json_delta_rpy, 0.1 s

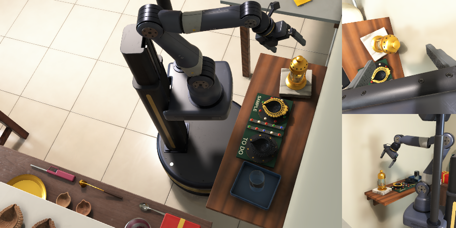R 395 2 279, 59 0 -81, 80 -19 57, 110. Camera 280 -880 1514, -21 43 -88, 98 9 -19

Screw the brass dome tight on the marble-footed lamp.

{"done": true}
